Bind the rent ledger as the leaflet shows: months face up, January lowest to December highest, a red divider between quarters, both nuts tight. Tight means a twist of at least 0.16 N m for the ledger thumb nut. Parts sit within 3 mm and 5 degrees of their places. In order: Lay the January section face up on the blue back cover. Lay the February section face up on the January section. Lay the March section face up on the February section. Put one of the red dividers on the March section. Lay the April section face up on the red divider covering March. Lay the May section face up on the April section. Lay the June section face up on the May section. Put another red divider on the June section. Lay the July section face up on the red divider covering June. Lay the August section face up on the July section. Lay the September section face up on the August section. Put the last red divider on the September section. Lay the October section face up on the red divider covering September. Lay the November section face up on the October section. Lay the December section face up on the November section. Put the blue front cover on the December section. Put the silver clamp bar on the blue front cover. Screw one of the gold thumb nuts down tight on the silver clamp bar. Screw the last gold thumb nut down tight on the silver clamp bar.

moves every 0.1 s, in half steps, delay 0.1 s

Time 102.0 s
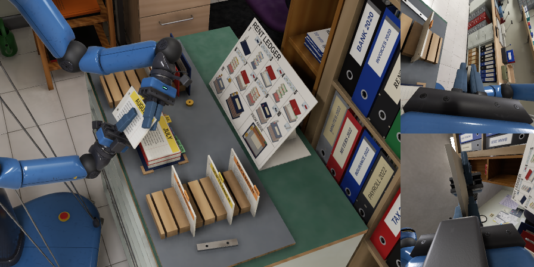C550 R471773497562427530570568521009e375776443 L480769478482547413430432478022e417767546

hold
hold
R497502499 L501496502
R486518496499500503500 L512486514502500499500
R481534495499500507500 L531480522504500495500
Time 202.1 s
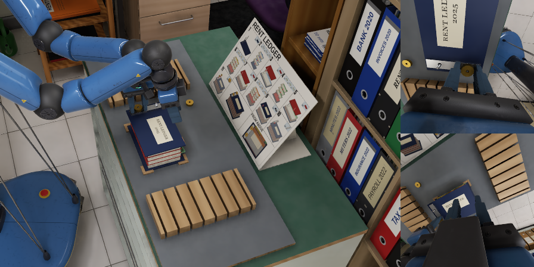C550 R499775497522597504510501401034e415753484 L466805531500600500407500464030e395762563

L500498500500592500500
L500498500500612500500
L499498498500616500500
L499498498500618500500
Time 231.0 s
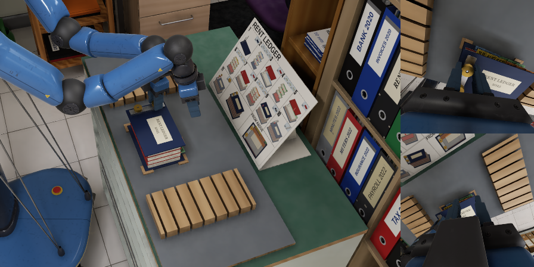C550 R512775504522597504511501401034e428753490 L480805536500600500534500406026e408762568

L500498500500608500510
L500498500500568500505
L500498500499520498500
L500498500499458498500
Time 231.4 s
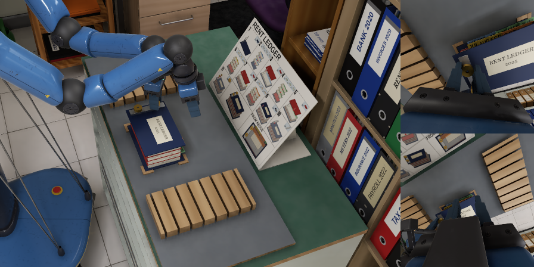C550 R512775504522597504511501401034e428753490 L480805536500600500484500401036e408762568

L498500501500408500500
L500500500500388500500
L500500500500384500500
L500498500500382500500
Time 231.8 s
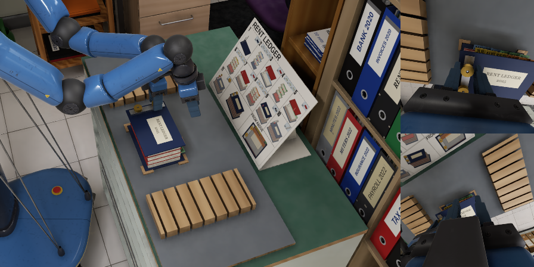C550 R512775504522597504511501401034e428753490 L480805536501600500557499418031e408762568

L498498501500382500500
L499500498498384501500
L499500498498384501500
L500498500500384500500
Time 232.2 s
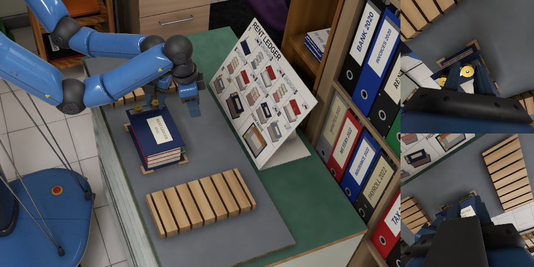C550 R512775504522597504511501401034e428753490 L480805536500600499600500492031e408762568

L500498500500384500500
L498500501500384500500
L498500501500384500500
L500500500500384500500
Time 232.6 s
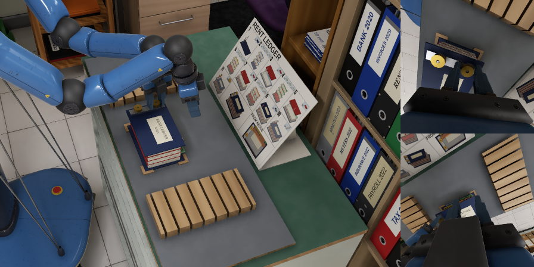C550 R512775504522597504511501401034e428753490 L480805536501600500561499579031e408762568

L500500500500386500500
L500498500498384501500
L500498500498384501500
L500500500500384500500
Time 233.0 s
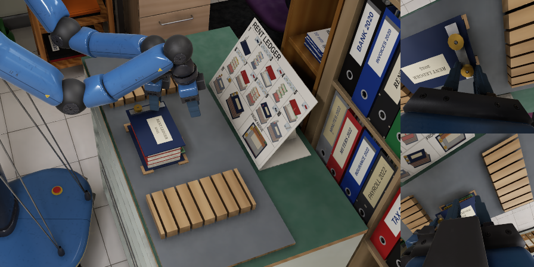C550 R512775504522597504511501401034e428753490 L480805536500600500478500597031e408762568

L498500501500384500500
L498498501500384500500
L500500500500384500500
L500500500500384500500
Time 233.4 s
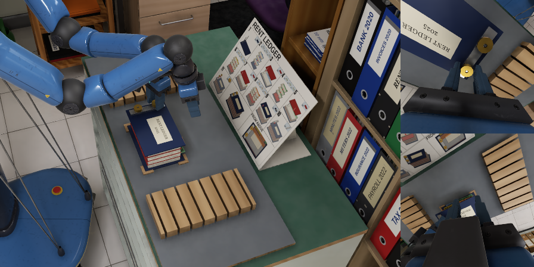C550 R512775504522597504511501401034e428753490 L480805536500600500416500554031e408762568

L499500498500384500500
L500498500500384500500
L500498500500392500469
L498500501500432500500
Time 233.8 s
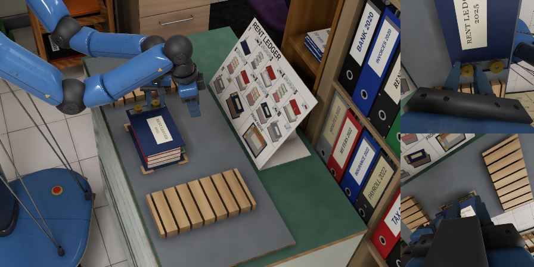C550 R512775504522597504511501401034e428753490 L480805536499600500404500472031e409762568

L498500501500474500500
hold
hold
hold
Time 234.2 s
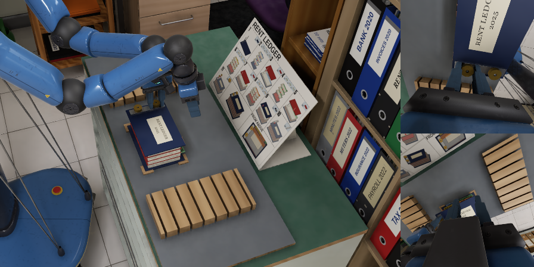C550 R512775504522597504511501401034e428753490 L480805536499600500408500461026e409762568

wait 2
L499500498500548500500
L499500498500598500500
L499500498500616500500
L499500498500616500500
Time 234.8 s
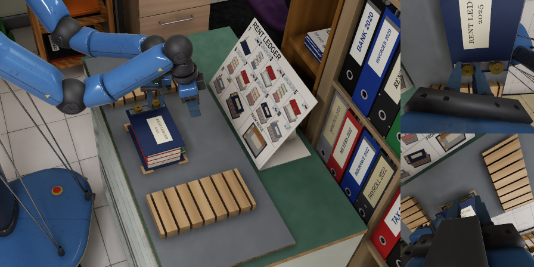C550 R512775504522597504511501401034e428753490 L480805537500600500400500507026e409762568

L499500498500616500500
L497500499500616500500
L497498499500616500500
L497498499500616500500
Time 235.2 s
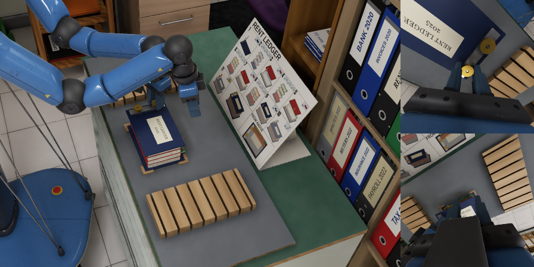C550 R512775504522597504511501401034e428753490 L480805536500600501451500587026e408762568

L497498499500616500500
L497498499500616500500
L497498499500616500500
L497498499500616500500
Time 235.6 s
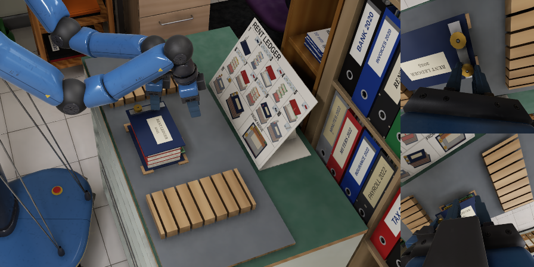C550 R512775504522597504511501401034e428753490 L480805536501600500526500597026e408762568

L498498501500616500500
L498498501500618500500
L498498501500616500500
L498498501500616500500
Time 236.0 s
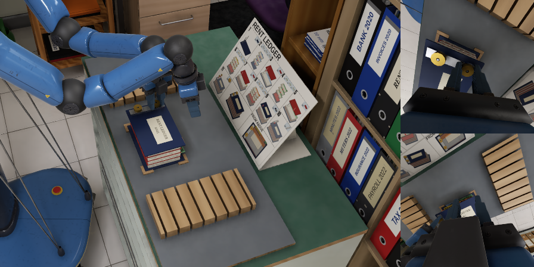C550 R512775503522597504511501401034e428753490 L480805536501600500591500541026e408762568

L498498501500616500500
L498498501502616499500
L498498501502616499500
L498498501500616500500
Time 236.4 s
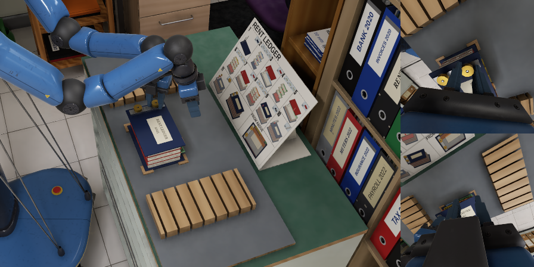C550 R512775503522597504511501401034e428753490 L480805536500600500590499456026e408762568

L500498500500616500500
L500498500500616500500
L500498500500616500500
L500498500500608500510
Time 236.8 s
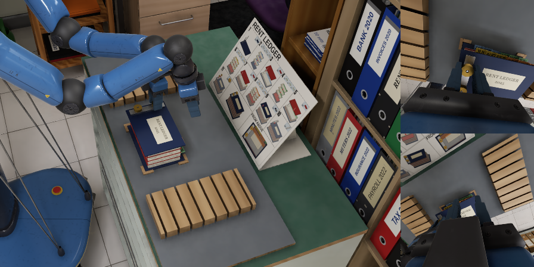C550 R512775504522597504511501401034e428753490 L480805536500600500524500403026e408762568

L500498500500570500505
L500498500500518500500
L500498500500456500500
L500498500500408500500
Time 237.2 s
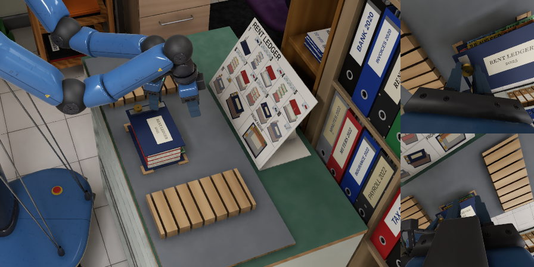C550 R512775504522597504511501401034e428753490 L480805536500600500488500401036e408762568

L500500500500388500500
L498500501500384500500
L498500501500384500500
L500500500500384500500
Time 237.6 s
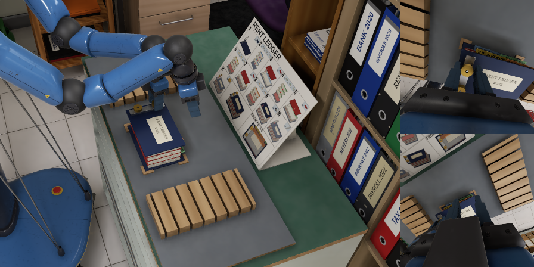C550 R512775504522597504511501401034e428753490 L480805536500600499574499433031e408762568

L500500500500384500500
L500498500500384500500
L500498500500384500500
L500498500500384500500
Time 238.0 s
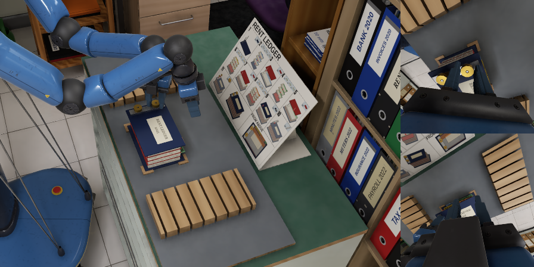C550 R512775504522597504511501401034e428753490 L480805536501600500600499503031e408762568

L497500499500384500500
L497500499500384500500
L500500500498384501500
L500500500498384501500
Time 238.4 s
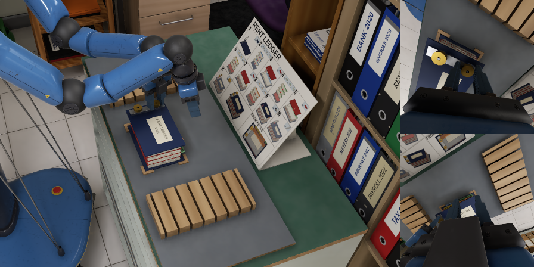C550 R512775504522597504511501401034e428753490 L480805536501600500561499579031e408762568

L500498500500384500500
L500498500500384500500
L500500500500384500500
L498500501500384500500
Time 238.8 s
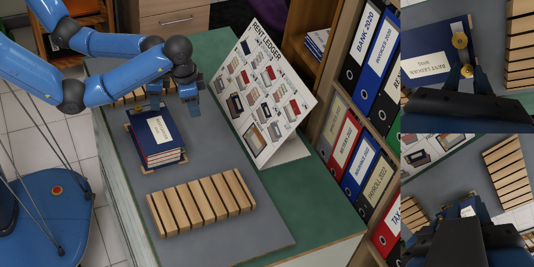C550 R512775504522597504511501401034e428753490 L480805536500600500478500597031e408762568

L498498501500386500500
L500500500500384500500
L500500500500384500500
L500500500500384500500
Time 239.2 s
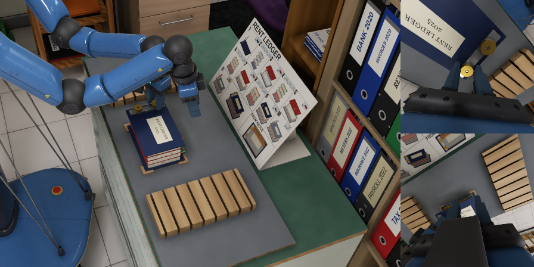C550 R512775504522597504511501401034e428753490 L480805536500600501411500545031e409762568

L500498500500384500500
L500498500499392498469
L498500501499430498500
L497500499500482500500
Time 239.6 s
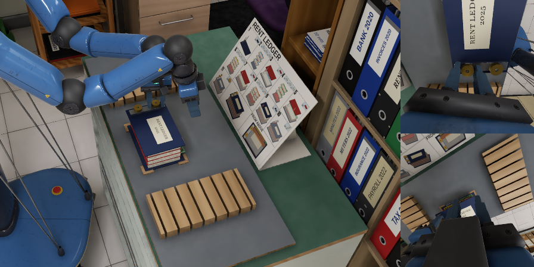C550 R512775504522597504511501401034e428753490 L480805536500600500406500466031e408762568

L499498498500544500500
L499498498500592500500
L499498498500612500500
L499498498500616500500
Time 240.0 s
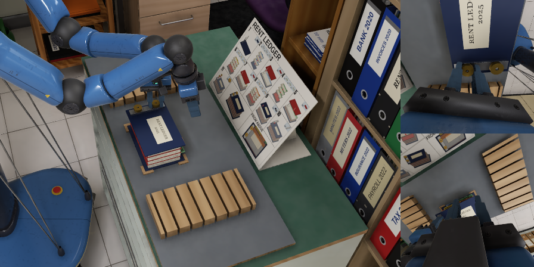C550 R512775504522597504511501401034e428753490 L480805537500600500400500507024e408762568

L499498498500618500500
L499498498500616500500
L497498499500616500500
L497498499500616500500
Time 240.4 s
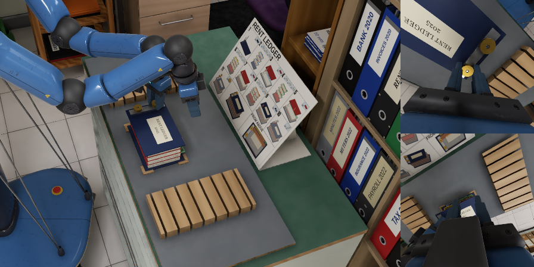C550 R512775504522597504511501401034e428753490 L480805536500600500442500581024e408762568

L497498499500618500500
L497498499500618500500
L498498501500616500500
L498498501500616500500
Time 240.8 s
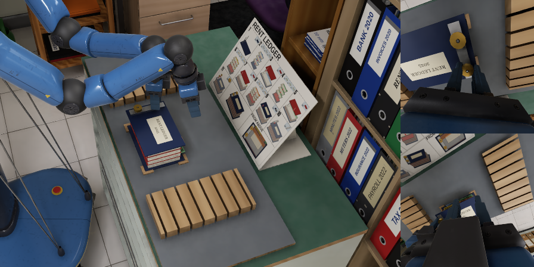C550 R512775504522597504511501401034e428753490 L480805536500600500526500597024e408762568

L498498501500616500500
L498498501500616500500
L498498501500616500500
L498498501500616500500
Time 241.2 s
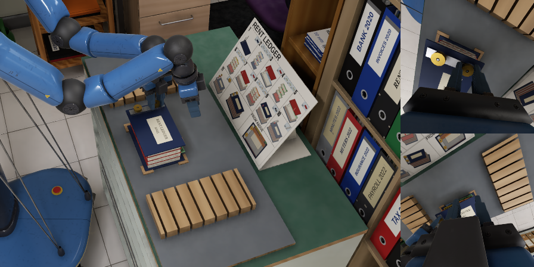C550 R512775503522597504511501401034e428753490 L480805536500600500591500541024e408762568

L498498501500616500500
L498498501499616498500
L498498501499616498500
L500498500500616500500
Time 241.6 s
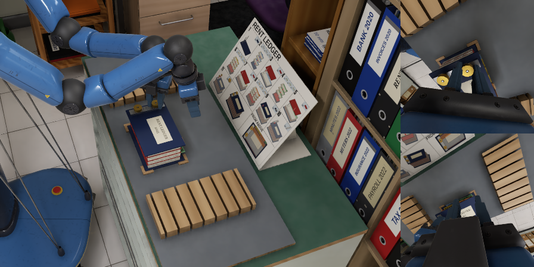C550 R512775503522597504511501401034e428753490 L480805536500600499590500456024e408762568

L500498500500616500500
L500498500499616498500
L500498500499616498500
L500498500500608500510
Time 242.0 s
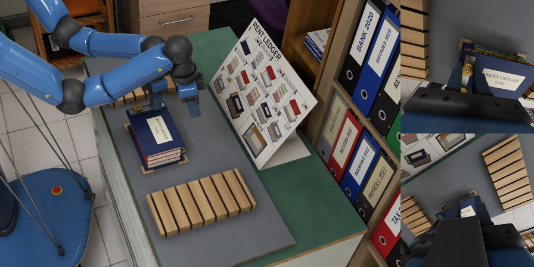C550 R512775504522597504511501401034e428753490 L480805536500600500524500403024e408762568

L500498500499570498507
L500498500499528498500
hold
L500498500
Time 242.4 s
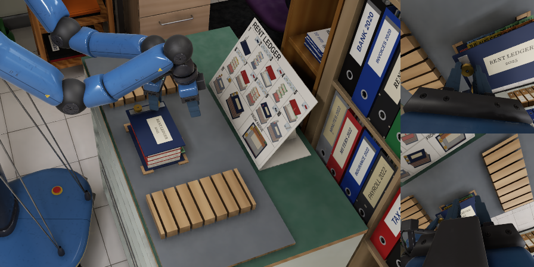C550 R512775504522597504511501401034e428753490 L480805536500600500481500402031e408762568

hold
hold
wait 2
L498500501500450500500
L500500500500402500500
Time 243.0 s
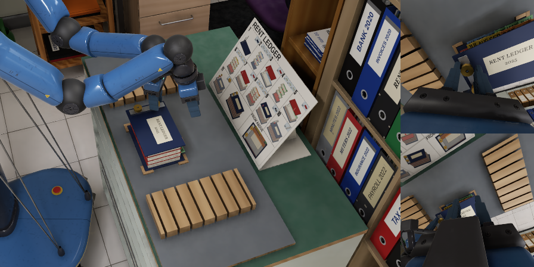C550 R512775504522597504511501401034e428753490 L480805536500600500496500400031e408762568

L500500500500386500500
L500498500500384500500
L500500500500384500500
L500500500500384500500
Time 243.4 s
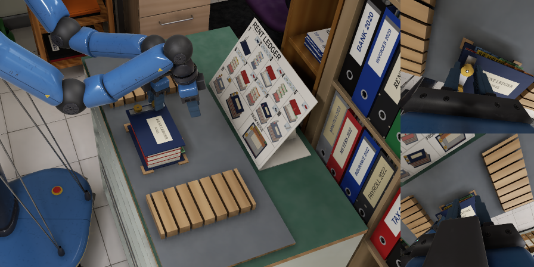C550 R512775504522597504511501401034e428753490 L480805536500600500574499433031e408762568

L497498499500384500500
L497498499500384500500
L500500500500384500500
L500500500500384500500
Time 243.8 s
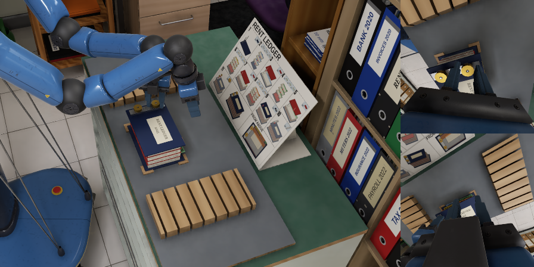C550 R512775504522597504511501401034e428753490 L480805536501600500599499514031e408762568

L500500500500384500500
L500500500498384501500
L500498500498384501500
L500498500500384500500
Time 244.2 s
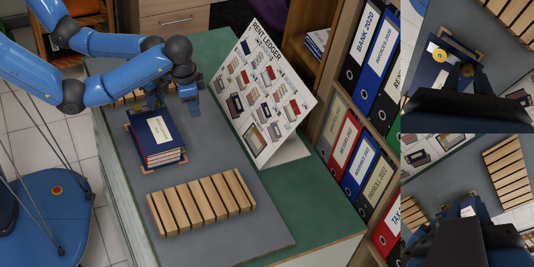C550 R512775504522597504511501401034e428753490 L480805536500600500552500585031e408762568

L498500501500384500500
L498500501500384500500
L500500500500384500500
L500498500500384500500
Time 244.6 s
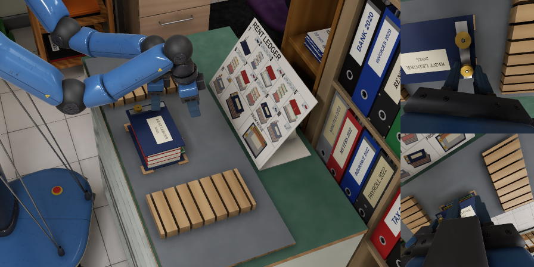C550 R512775504522597504511501401034e428753490 L480805536500600500467500595031e408762568

L500498500500384500500
L500500500500384500500
L500500500500384500500
L498500501500384500500
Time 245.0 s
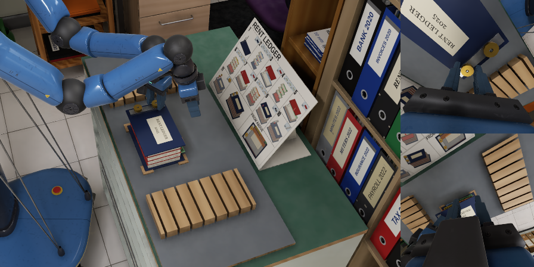C550 R512775504522597504511501401034e428753490 L480805536500600500406500535031e409762568

L497500499500384500500
L499500498500384500500
L500498500500384500500
L500498500499392498469
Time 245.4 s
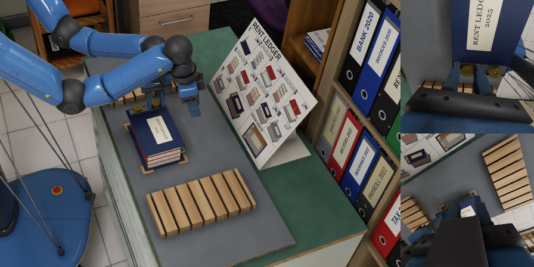C550 R512775504522597504511501401034e428753490 L480805536500600500419500441031e409762568

L500500500499432498500
L500500500500482500500
L498498501500542500500
L498498501500592500500
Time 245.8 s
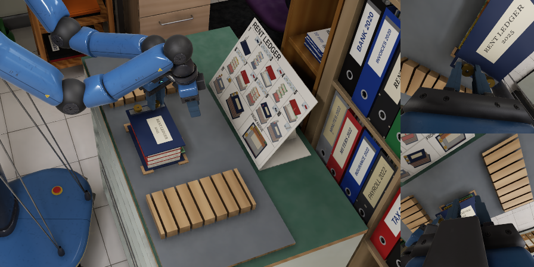C550 R512775504522597504511501401034e428753490 L480805536500600499417500444026e408762568

L500498500500612500500
L500498500500616500500
L500498500500616500500
L500498500500616500500
